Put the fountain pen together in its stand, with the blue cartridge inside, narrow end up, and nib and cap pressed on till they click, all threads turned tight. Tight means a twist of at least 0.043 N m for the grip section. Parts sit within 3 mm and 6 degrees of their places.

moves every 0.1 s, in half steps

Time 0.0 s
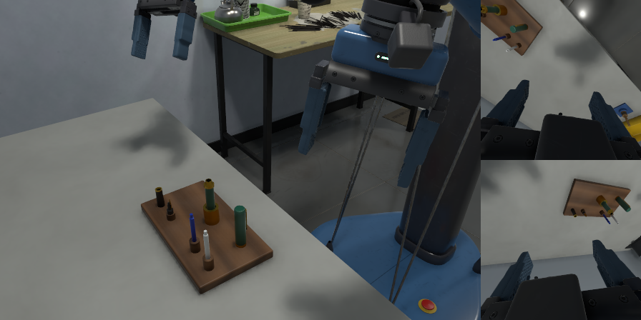C533 R461555427482585450583486445094e539534487 L527556338482598493589513457094e596528386

hold
B502500500
B507500500
B514500500
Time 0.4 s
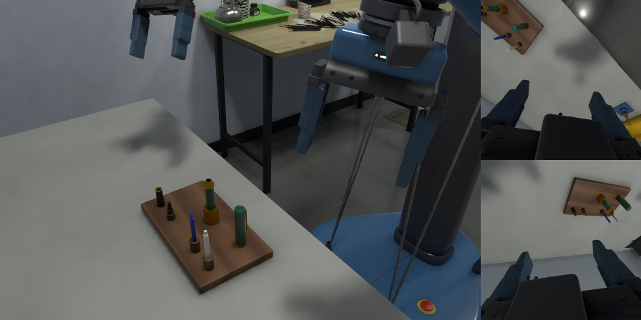C533 R460555426481585450583486445094e538534486 L526556337482598493589513457094e595528386

B521499500
B526499500
R495504497 B528499500
B529499500
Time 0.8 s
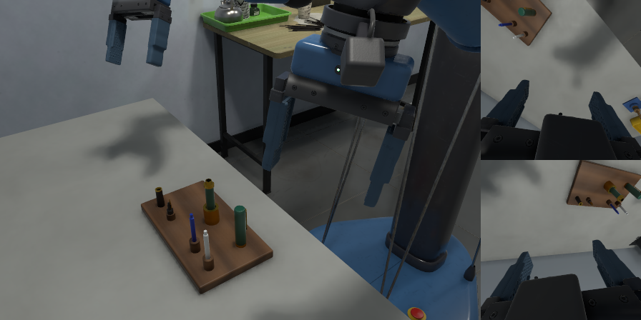C533 R449555419482585451583486445094e529534480 L515556330482598494589513457094e587528380

B528499500
B525499499
B520499499
B515500500
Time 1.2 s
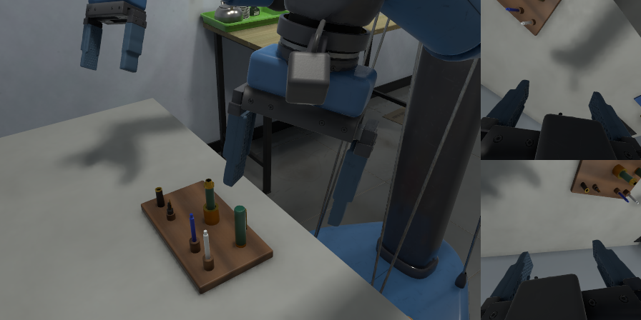C533 R441555413482585451583486445094e520534474 L507556324482598494589513457094e577528373

B508500500
hold
hold
hold
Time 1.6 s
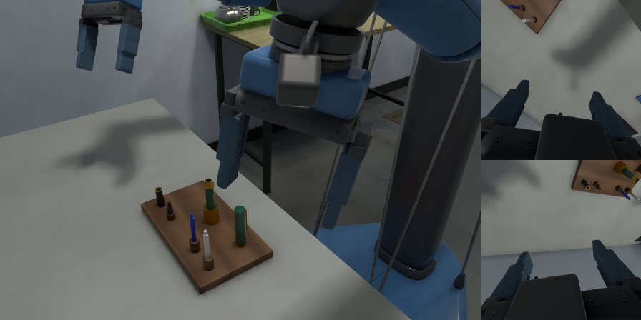C533 R440555413481585450583486445094e518534473 L506556324482598493589513457094e575528372

hold
hold
hold
R508508488506482512460 L500508509503476504460
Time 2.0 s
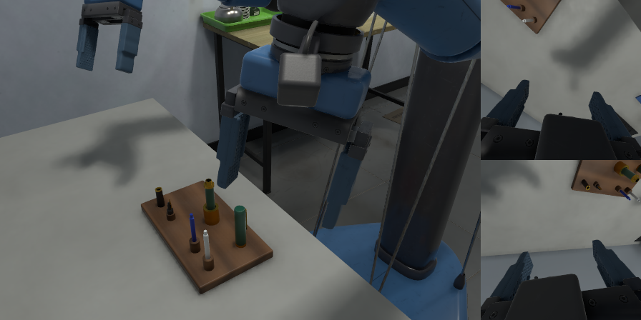C533 R440555413481585451583486445094e518534473 L506556324482598494589513457094e576528372

R522514477511460523460 L505514522507452508460
R534522466517440535460 L507520532512432512460
R541528457519426543460 L507524537514418516500
R541530451520420545460 L504526538516412517460
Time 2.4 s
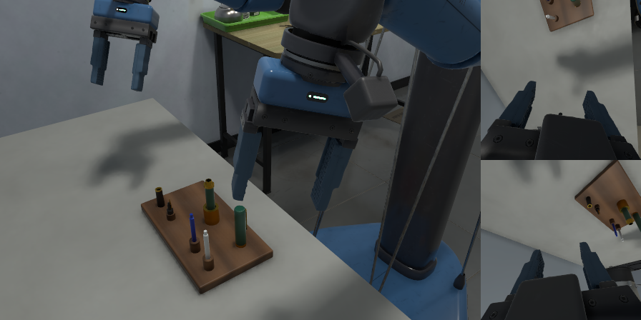C533 R448561404481586453598518493054e523536472 L507561331476597491596525514067e581533378

R541530451522418546469 L504528538517412515462
R541532451523418544500 L504530538519412516500
R541532451523418544500 L504528538520412519500
R541530451523418544500 L506526538522414519500
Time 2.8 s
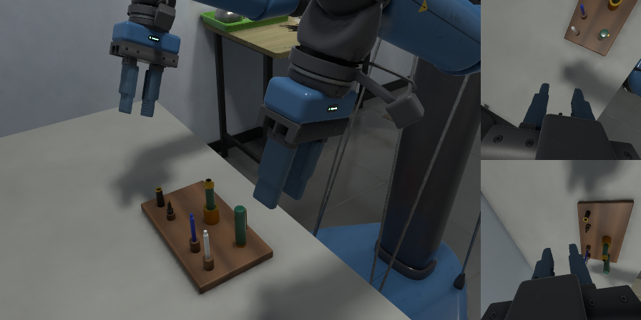C533 R455567394480587455577542548026e527537470 L507567338472595488568529568037e589537385

R542530454523416544500 L506526538523414520500
R542532454522416542500 L506528538525414521500
R541532451523416540500 L504528538527414522500
R541532451525416541500 L504526538527416522500
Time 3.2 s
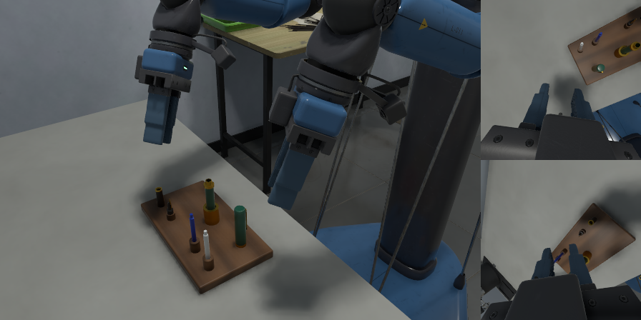C533 R466575382479588458507544590026e530537467 L509574348465592484498516599037e597539392

R541532453525416541500 L505524536527422522500
R541532451523416540500 L505518527522440519500
R541530451524416538500 L503512517514462511500
R540528455523418536500 L500506509508482506500
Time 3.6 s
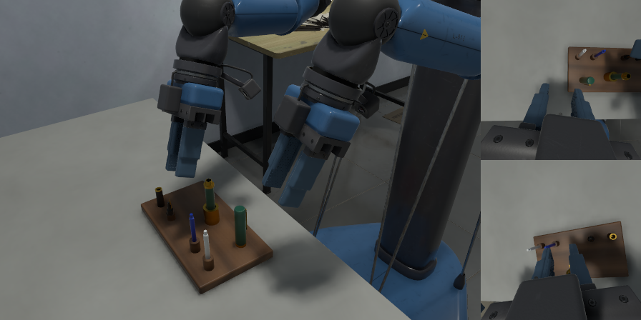C533 R474582373478589461447523582026e532536462 L509577353461590482461501592037e603541396

R535528459522426533500
R526520468515444525500 L500500500
R518512482510464516500
R510506494505484507500
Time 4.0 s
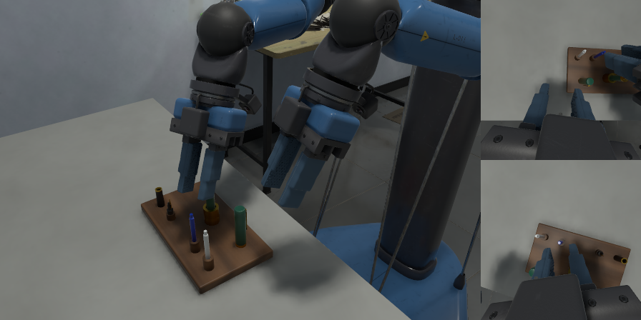C533 R480587366478590462415501552026e533534458 L509578353460590483459499591037e604541396

hold
hold
hold
R495510496
R494522490
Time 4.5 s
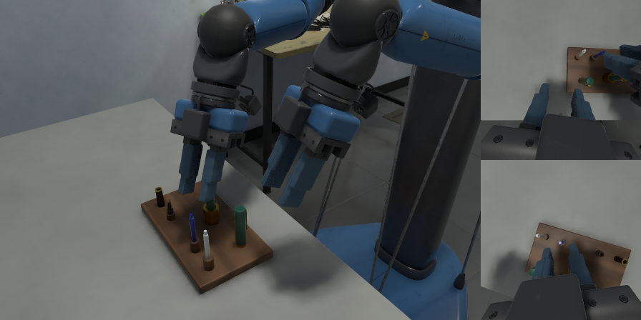C533 R480587366478590462414500551026e532534457 L509578353460590483459500591037e604541396

R494530486
R494534486
R494528490500498500500
R495516493498498499474
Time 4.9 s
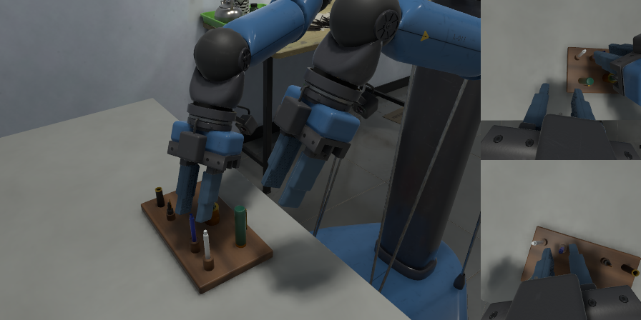C533 R479595362478590463414500550026e530532454 L509578353460590483459500591037e604541396

R497508496
R500504500
R500500500
R500500500
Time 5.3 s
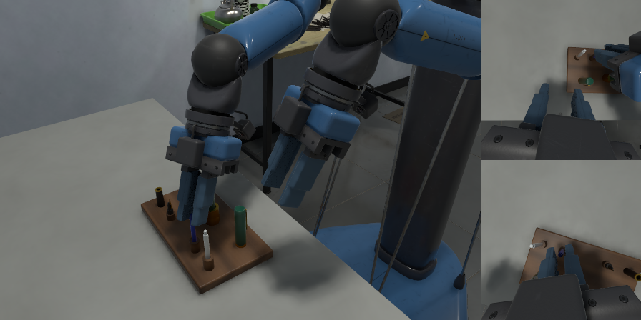C533 R478596362479590462413501550008e530532453 L509578353460590483459500591037e604541396

hold
hold
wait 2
R500490500
R500480500
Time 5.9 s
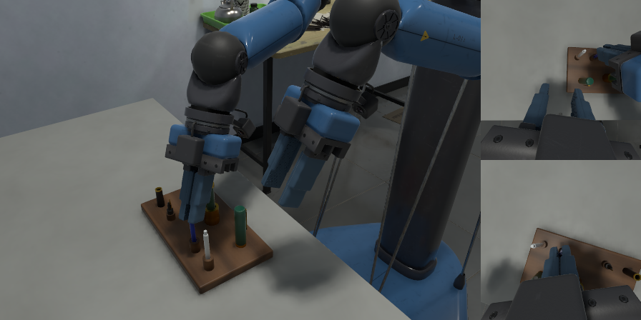C533 R478594362479590462413501550006e530532453 L509578353460590483459500591037e604541396

R500464500
R501450503
R505438513
R510434525
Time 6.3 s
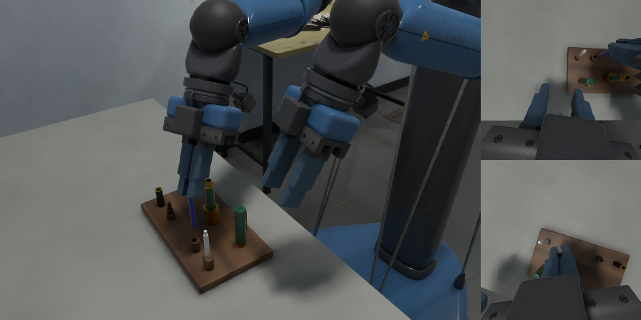C533 R479583364479590462413501550006e531533455 L509578353460590483459500591037e604541396

R514438540
R517450553
R516470554
R515488547
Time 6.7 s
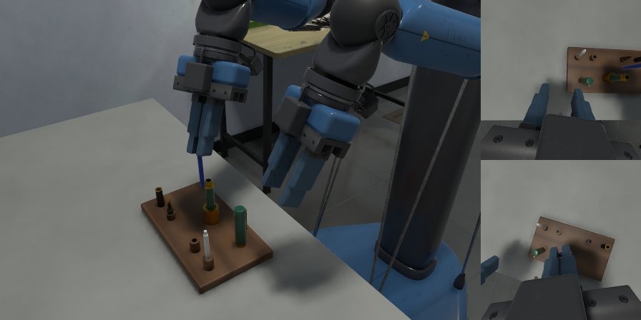C533 R482573375479590461413501550006e535537463 L509578353460590483459500591037e604541396

R512498535
R507502521
hold
hold
R500500500
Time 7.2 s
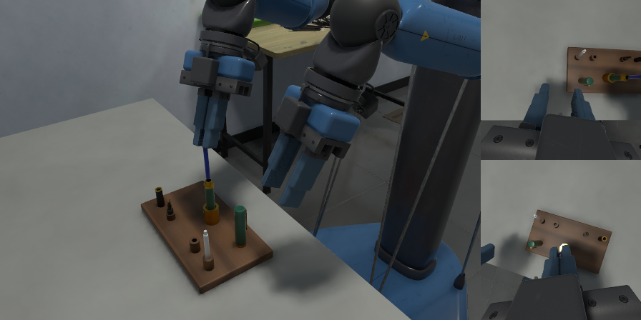C533 R484574379479590462413501550006e537538468 L509578353460590483459500591037e604541396

hold
hold
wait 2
R501502503501500503500
R501504503
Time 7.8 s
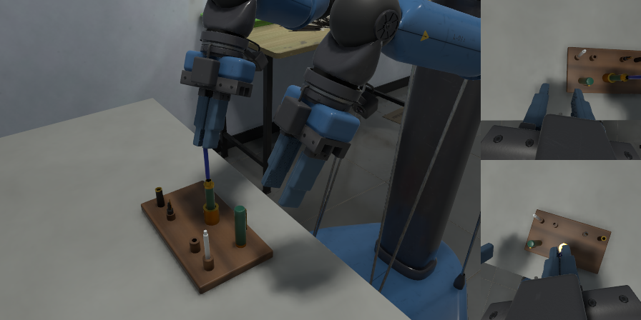C533 R484574379478590462413500550006e537538468 L509578353460590483459500591037e604541396

R500508500
R500510500
R500510500
R502512501
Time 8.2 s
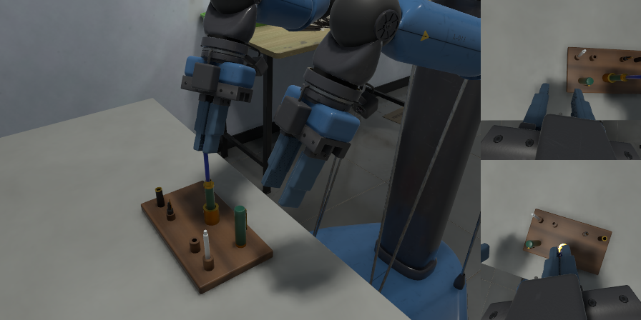C533 R484576379478590462413500550006e538538468 L509578353460590483459500591037e604541396

R502512501
R500510500
R500510500
R500510500
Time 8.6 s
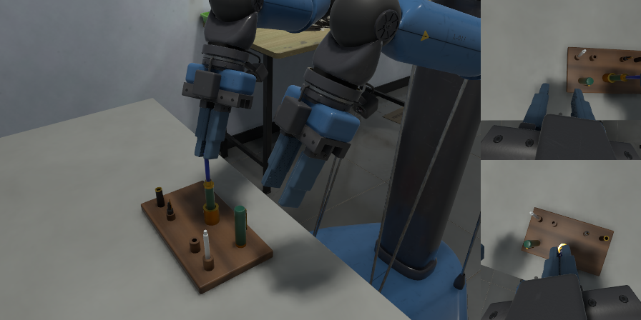C533 R484579379478590462413500550006e538538469 L509578353460590483459500591037e604541396

R500510500
R500510500
R500510500
R500510500
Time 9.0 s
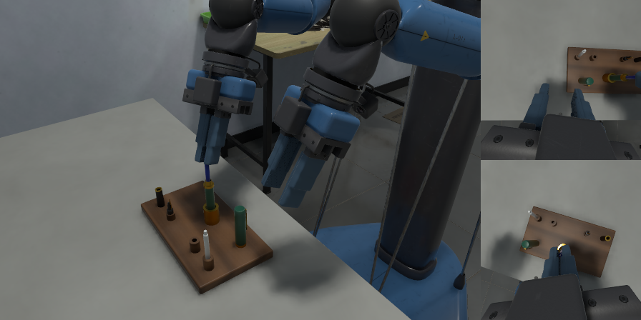C533 R484581379478590462413500550006e538539469 L509578353460590483459500591037e604541396

R500510500
R500510500
R502512501
R502512501
